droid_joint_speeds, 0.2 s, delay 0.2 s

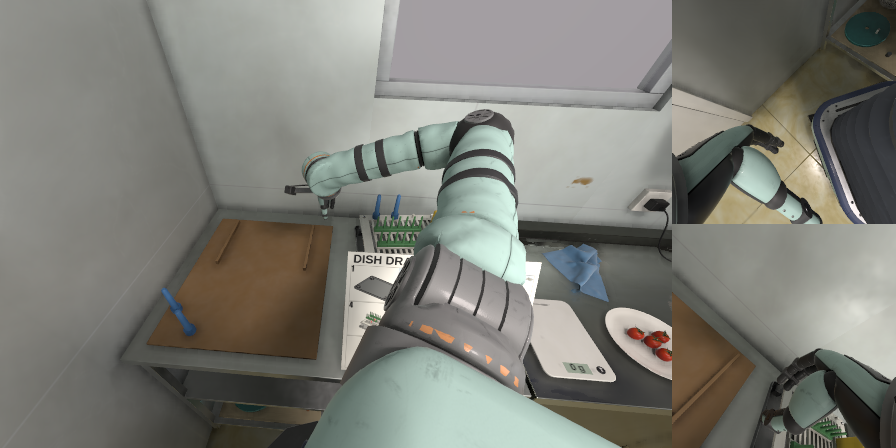R joints 14 100 -33 111 77 -86 129, 364 -559 1036, 0 -1 -100, 36 -93 1, 36, tips 12 15 104, 18 63 105, 4 64 106. L joints -10 12 -7 45 43 -44 20, 87 275 537, -56 -40 -73, -67 -29 68, 81, tips 13 10 103, 18 -89 104, 3 -90 105. Torso joints 359. Base. Head -58 41. Camera 49 -74 1498, 38 -65 -66, -85 -52 2

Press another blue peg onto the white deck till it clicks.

[0.52, -0.59, -0.17, 0.16, 0.07, -0.78, 0.30, 0.55, 0.000, 0.000, 0.000, 0.000, 0.000, 0.000, 0.000, 0.000, 0.000, 0.00, 0.00, 0.00, 0.00, 0.00, 0.00, 0.00, 0.00, 0.000, 0.000, 0.000, 0.000, 0.000, 0.000, 0.000, 0.000, 0.000, 0.000, 0.000, 0.000, 0.00, 0.00, 0.00]
